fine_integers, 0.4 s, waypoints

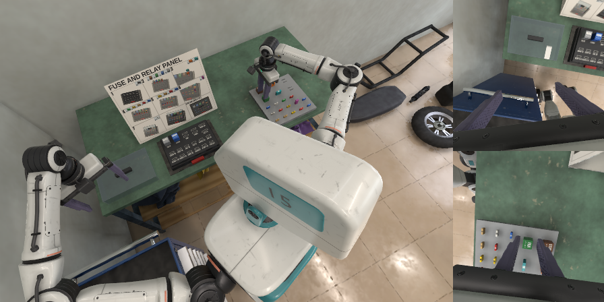R 453 -479 927, 0 1 -100, 95 -31 0, 41. L 468 283 1117, 0 0 -100, 0 -100 0, 128. Base. Camera 25 133 1822, 34 -27 -90, -71 -70 -5
45251,-47936,92747,-25450,-18370,-96,4074,46767,28276,111650,31402,14,-7,12800,0,0,0

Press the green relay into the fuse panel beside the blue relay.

44618,-49995,90627,-25561,-18300,-5,4074,46796,28283,111615,31415,15,-14,12800,-1,7,2
